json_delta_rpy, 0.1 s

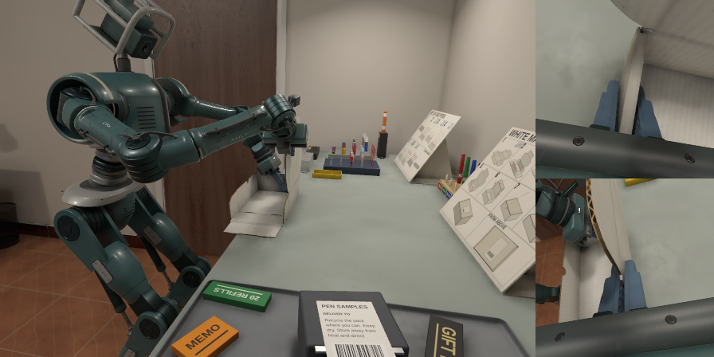R 559 -45 990, 1 81 -58, 100 0 2, 3. L 513 155 824, 58 -1 -82, -1 -100 0, 16. Base. Camera 699 -957 1165, -21 94 -27, 98 22 1

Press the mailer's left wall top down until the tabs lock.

{"right": {"position": {"x": 0.2, "y": -0.5, "z": 0.9}, "grip": 0.16}, "left": {"position": {"x": -0.1, "y": 0.0, "z": 10.0}, "rotation": {"roll": 0.3, "pitch": 0.0, "yaw": 0.0}, "grip": 0.00}}
